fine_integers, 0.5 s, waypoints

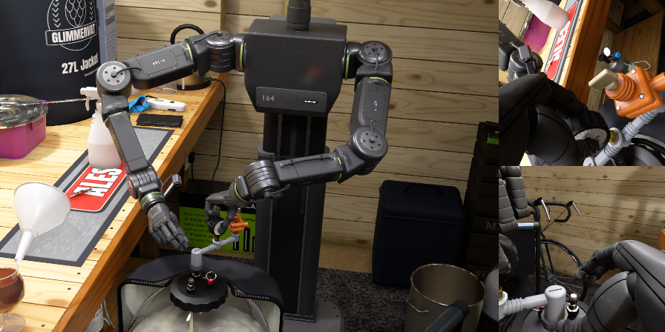R 524 -206 887, 19 68 -71, 94 9 34, 46, tips 13 10 104, 20 68 105, 6 69 105, -8 34 56, -18 33 50. L 490 -132 922, 16 -24 -96, 65 76 -9, 14, tips 12 -26 103, 19 -52 105, 4 -52 105, -9 -36 47, -18 -35 43. Camera 1878 141 1762, -89 -13 -43, -16 99 3
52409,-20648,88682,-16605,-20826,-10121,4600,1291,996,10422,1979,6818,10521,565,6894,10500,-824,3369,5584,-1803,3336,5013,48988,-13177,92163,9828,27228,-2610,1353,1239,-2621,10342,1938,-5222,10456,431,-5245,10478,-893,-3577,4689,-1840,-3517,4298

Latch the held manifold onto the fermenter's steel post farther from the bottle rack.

53397,-19466,86822,-16786,-19266,-7964,4632,1304,971,10421,1981,6804,10521,567,6907,10499,-836,3374,5525,-1802,3319,4970,48988,-13138,91432,9759,27201,-2589,0,1600,-6123,8346,1690,-3247,9549,412,-3345,9468,-863,-3555,4697,-1778,-3420,4406
